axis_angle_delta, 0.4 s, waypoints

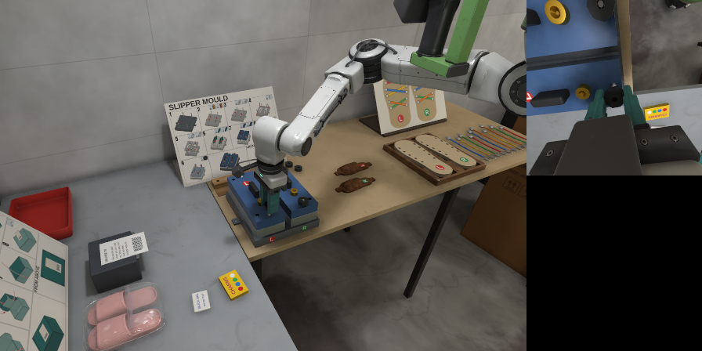R 596 464 103, 0 0 -100, -100 -10 0, 29. Base. Camera -55 762 717, 75 -32 -58, -39 -92 1

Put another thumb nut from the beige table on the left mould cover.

position: 0.0 0.0 -1.0; gripper: 2.0
base: 0.0 0.0 0.0
